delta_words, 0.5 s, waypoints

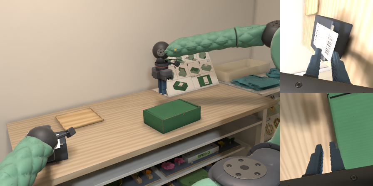R 90 439 1281, -1 100 2, 56 2 -83, 15. L -347 456 819, -27 50 82, 15 87 -47, 21. Base. Camera 566, -2 33 95, 100 5 0

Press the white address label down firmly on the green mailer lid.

R right 1 away 1 L left 6 down 31 away 26 tipaway 0 B500500500
